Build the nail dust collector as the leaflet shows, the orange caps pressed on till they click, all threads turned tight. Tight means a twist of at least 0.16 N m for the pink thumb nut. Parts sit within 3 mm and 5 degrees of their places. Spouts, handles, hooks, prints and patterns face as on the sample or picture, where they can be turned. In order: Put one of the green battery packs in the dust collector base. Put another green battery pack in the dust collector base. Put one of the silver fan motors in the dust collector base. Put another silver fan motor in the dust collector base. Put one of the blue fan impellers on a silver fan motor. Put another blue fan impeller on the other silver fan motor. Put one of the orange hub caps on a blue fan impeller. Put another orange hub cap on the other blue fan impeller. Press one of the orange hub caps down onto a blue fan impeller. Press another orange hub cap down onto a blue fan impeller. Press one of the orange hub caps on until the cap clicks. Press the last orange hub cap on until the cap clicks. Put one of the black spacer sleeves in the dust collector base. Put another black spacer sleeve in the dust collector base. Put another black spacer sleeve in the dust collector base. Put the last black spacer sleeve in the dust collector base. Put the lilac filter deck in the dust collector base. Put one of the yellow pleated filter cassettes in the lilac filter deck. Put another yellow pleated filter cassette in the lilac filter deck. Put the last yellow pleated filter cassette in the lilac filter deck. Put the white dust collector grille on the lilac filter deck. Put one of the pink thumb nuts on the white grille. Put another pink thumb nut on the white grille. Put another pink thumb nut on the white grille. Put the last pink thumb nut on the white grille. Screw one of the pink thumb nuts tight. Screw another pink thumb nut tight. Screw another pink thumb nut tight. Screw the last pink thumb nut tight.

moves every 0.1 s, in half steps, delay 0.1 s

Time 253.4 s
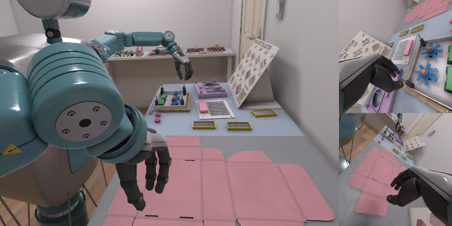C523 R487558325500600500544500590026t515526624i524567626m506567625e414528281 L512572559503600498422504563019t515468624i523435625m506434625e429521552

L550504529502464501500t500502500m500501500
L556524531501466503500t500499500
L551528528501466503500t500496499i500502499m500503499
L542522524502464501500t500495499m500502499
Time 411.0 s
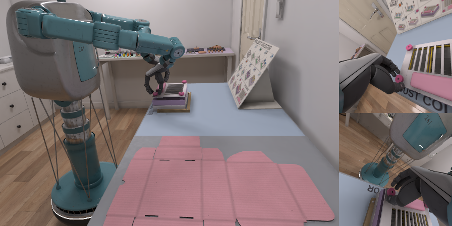C523 R477576512500600501409499542025t515527624i524567625m506567625e442510471 L483576561500600500430500429025t516474624i523433625m506433626e456512614

Rt500503499i499500500m500499500 L500504500500500500500t500499500i500501500m500501500
R500504500t501511497i499497499m500497498 Lt501490498i500505499m500505498
Rt502517494i499494498m500494497 Lt502481494i499509497m500509496
Rt501513496i499495498m500496498 Lt502477492i498511496m499511495
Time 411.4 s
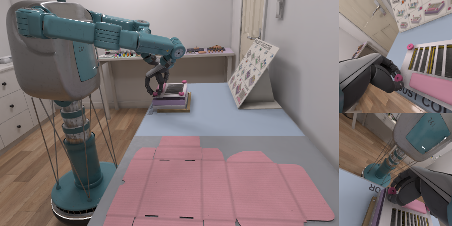C523 R477577511500600500408500540019t515530624i524565625m506564624e442511473 L483577561500600500431500428019t515471624i524437625m506437625e455513612

R497500501499502502500t502515495i499494498m500495498 L500500500500502500500t502481494i498509497m499508497
R497500501499530502500t502518494i499492498m499494498 L499500502500528500500i499509497m500509497
R497500501500564500500t503520493i499491498m499493498e484498433 L499500502500564500500t502483494m500508497e501476548
R497500501500590500500t503521492i499491497m499493497 L500500500500590500500t501484495i499508498m500506498
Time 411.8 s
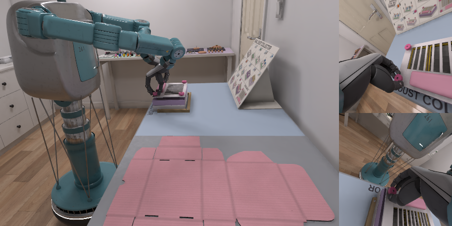C523 R477577511500600500415500553017t514531623i524564624m506563624e442511472 L483577561500600500421500438017t516470624i524437625m506438625e455513614

R497500501500602500500t504523492i498489497m500491497 L500500500500604500500t500487496i499507498m500505498e489464581
R499500502500604500500e454490397 L500500500500606500500t499489497i499506499
R499500502503602499500t504523492 L500500500498602499500t499490498i499505499m501504499
R499500502503594499500t504522492m500492497 L500500500498596499500t499491498m500503499e478468569
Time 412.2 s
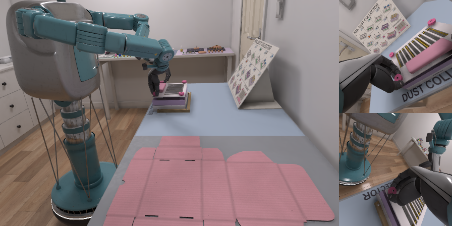C523 R477577511500600499470501595016t514531623i523563625m506562624e435510452 L483577561500600501400500507017t516470624i524437625m506438625e454505630

R499500502502586501500t503520493i499491497m500493497 L500500500500588500500t499493498i499503499
R499500502502578501500t503518494i499492497m500494498e478460464 L500500500499580502500t499495498i499502499m500502499
R500500500501570498500t503517495i499492498m500495498 L499500502499574502500t499496499m501501499
R499500502500564500500i499493498 L499500502500566500500
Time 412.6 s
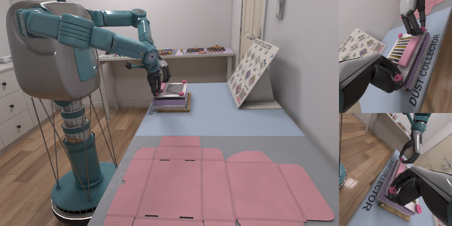C523 R477577511500600499530501595017t514531624i524563625m507562624e428504440 L483577561500600501423499564018t516470624i524436625m506437625e450499641

R499500502502560501500t503516495e495484492 L498500499500560500500t499492499i499505499m500504499
R499500502502552501500t503515495i499493498m499495498 L498500499499554502500t500487497i499509498m500508498e508458479
R499500502502546501500t504515496 L500500500500546500500t501487496e505482489
R499502502500544500500 L503500499498542499500t501490497i499506498m500505498e498520506
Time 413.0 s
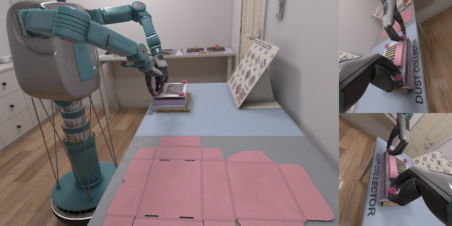C523 R477577511500600500565500576017t514531624i524564625m506563624e426499437 L483577561499600500456499590017t515469624i524437625m506437625e451490639

R501502503500550500500t504517495m500494498 L501500498500546500500t500494498i499504499m500503499
R502502501500558500500t504516495 L500500500500554500500t499495498i499503499m500502499
R502500501500566500500 L500500500500564500500t498496499i499502499m500501499
R502500501500576500500 L500500500498572499500t499497499
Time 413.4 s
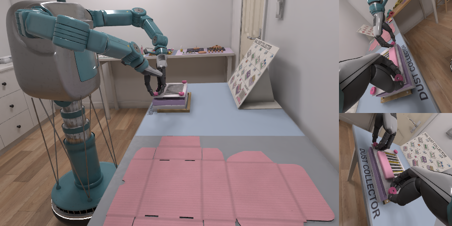C523 R477577511500600500588500547017t514531624i524564625m506563624e425505437 L483577561500600501490499600018t516471624i524437625m506437625e450497640

R502502501500586500500t504515495m500495498e525536539 L500500500498582499500t499495499i499503499
R502502501498592499500 L500500500500588500500t499491498i499505499m500504499
R502500501497600501500 L500500500501596498500t500486496i499507498m500506498e525518416
R503500499499606502500e542526583 L500500500501602498500i499508498
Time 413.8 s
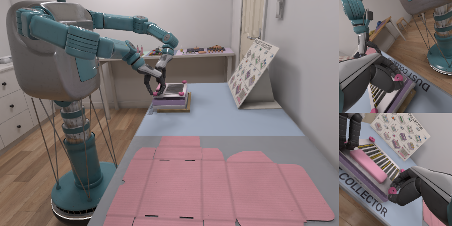C523 R477577512500600500599500487017t514531624i524563625m506563624e429512444 L483577561500600500548500588018t516470624i524437625m506437625e452507632

R503500499500604500500t505517495 L500500500501602498500t500488497i499507498m500505498
R501500498497598501500e530524580 L500500500501596498500t499491497i499505498m500504498
R500500500497572501500t502508498i499497499m500497499e522508562 L500500500501570498500t500495499i499502499m500502499
R500500500497538501500t499500500i500501500m500501500e515492533 L500500500503536499500t500499500i500499500m500499500
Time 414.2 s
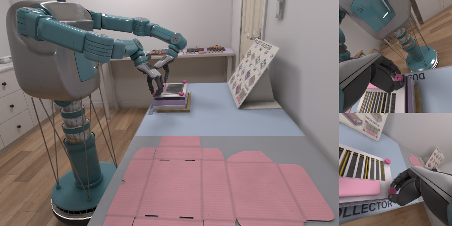C523 R477577512500600501567500426017t514531624i524564625m506563624e436518460 L483577561500600499593501537018t516470624i524437625m506438625e456510611

R501498498499514502500t500499500 L500498500503514499500t500501500i500499500
R501494498t501498500i500501500m500501500e507484504 L500494500i500498500m500498500
R500494500499480502500t501498500i500502500m500502500e502476485 L502494501501480498500t500501499i500497500m500497500
R500496500500446500500t501498500i500503500m500503500 L501496503501446498500t500502499i500496500m500496500
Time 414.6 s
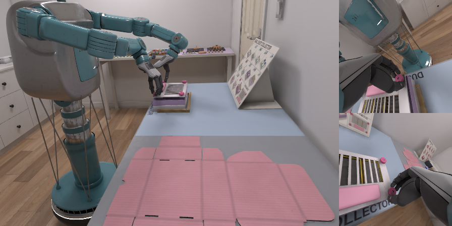C523 R477576512500600500560500420022t514528624i524565625m506564624e439516464 L483577561500600500596500528022t516473624i524435625m506436625e456509606

R498500499500420500500t500498500i500502500 L501500503500418500500t500503500e494494591
R498500499500406500500t500498500m500502500 L500500500500406500500t499502500i500498500m500497500
R498500499500402500500i500501500 L500500500500402500500
R498500499500404500500t501499500i500502500m500502500 L500500500499404502500t499501500e475482591
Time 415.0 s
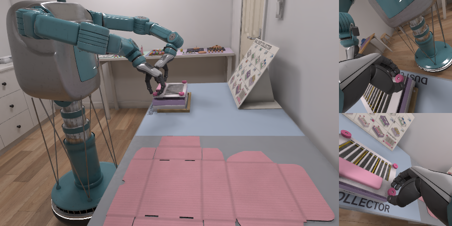C523 R477576512500600500595500468027t514526624i524567625m506567624e435510453 L483577561501600501564499577028t516475624i524432625m506432625e455508622

R501500498500408500500t501499500 L502500501497408501500
R501502498502412501500 L501502498500414500500
R501500498502418501500m500500501 L500502500500422500500m500498501e488456537
R501500498502424501500m500500501e488458481 L500502500500426500500
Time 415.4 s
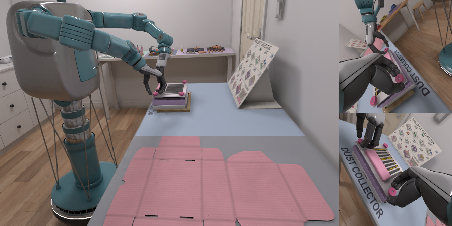C523 R477576512500600500594500533029t515525624i524569625m506569625e428505440 L483576561500600501505499600029t515475624i524431625m506432625e450503638

R503500499502436501500 L500500500498436499500e505420489
R502498501500448500500 L498498499497448501500e504438486
R499498502500454500500 L497500498499456502500e500480496
R500500500500456500500e510466514 L498500499499456502500
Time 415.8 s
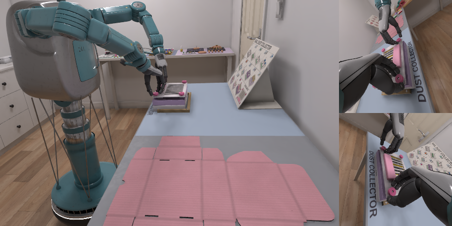C523 R477576511500600500571500570029t515525624i524569625m506569625e427497438 L483577561500600500463500593030t515475624i524431625m507430626e450489639

R503500499500456500500e508490510 L503498499500452500500
R503502499500454500500e499528497 L503500499500450500500
R502500501500444500500e493562493 L503500499500444500500
R498500499500434500500 L503500499500434500500
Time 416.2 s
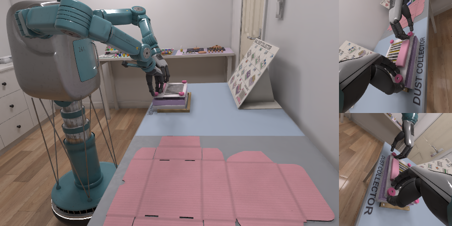C523 R478576511500600500544500590029t515525624i524569625m506569625e428495440 L483577561500600501433499574030t515475624i524431625m507430626e449495642

R496500500500426500500 L501498498498422499500
R499500502500418500500 L500500500498416499500
R501500503500412500500 L502500501500410500500e520530446
R499502502500408500500 L500502500502406501500
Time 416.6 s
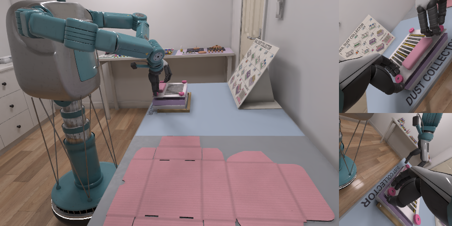C523 R477576511500600500491500600029t515525624i524569625m506568625e430507443 L483576561500600500404500527030t515475624i524431625m507430626e450504639

R500502500500404500500m500502500 L500500500502402501500e523528420
R500502500500400500500 L500502500502400501500e520520413
R500500500498402499500 L500502500503402499500
R500500500497410498500m500499500 L500500500503410499500m500502500
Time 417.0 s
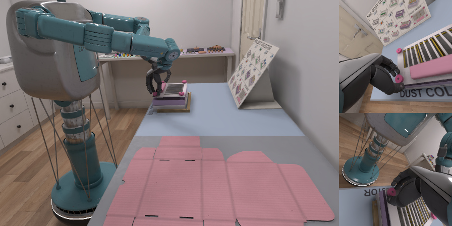C523 R477576512500600502429499570030t515525624i524569625m506570625e438511460 L483576561500600499410499457030t515475624i524431625m507430626e455509623

R500502500497438498500t500504500i500496500m500495500 L497504501502440501500t500496501i500504501m500506500e502518452
R503506499496472500500 L499506502500474500500
R501506498t500501500m500495500 L500506500t500496500i500505500
R500504500i500501500m500499500 L500504500t500496499i499504499m500503499
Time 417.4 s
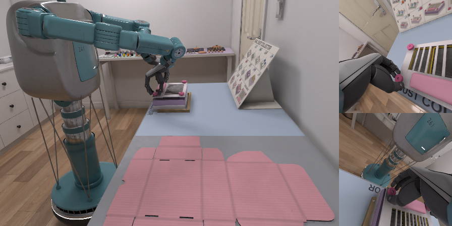C523 R477577512500600500408499540023t515527624i524566625m506565625e442511473 L483577561500600500431500428023t515473625i524435626m507435626e455513613

Rt501507498i499498499m500497498 Lt501490497i499506498m500506498
Rt502518495i499493498m500493497 Lt501484495i499508497m499508496
Rt502524492i499489497m500490495 Lt501482494i499508497m499509496
R499500502500510500500t502520493i499492498m500491496 L500500500500510500500i499508498
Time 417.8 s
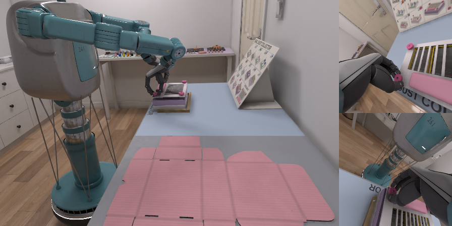C523 R477577511500600500408500540018t516530623i523563624m506563624e442511474 L483578561500600500431500428017t516470624i524438625m506437625e455514613

R499500502500544500500t502522493i499492498m499490496e490494453 L500498500500544500500t501481494i499508498m500509497
R497500501500576500500 L502498501500576500500
R497500501501596498500t502523492i499491497m499488496 L502500501500596500500t501483495m500508497e494466577
R499500502503602499500m500489496 L499500502500604500500t500486496i499506498m500507497
